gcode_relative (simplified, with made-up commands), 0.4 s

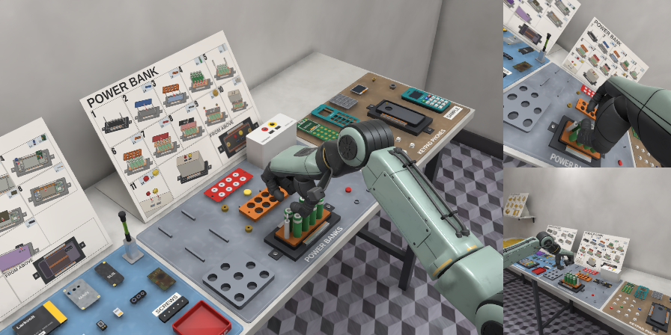R 522 -17 934, 10 1 -100, 99 11 10, 8, tips 22 37 129, 24 76 130, 8 52 89, -13 48 80. Base. Camera -53 497 1665, 62 -46 -64, -62 -79 -3

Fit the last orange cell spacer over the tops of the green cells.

G91 G1 X-0.6 Y0.1 Z10.6 A0.0 B0.0 C0.0 S7.9
M100 (index) 0.0 0.1 1.1
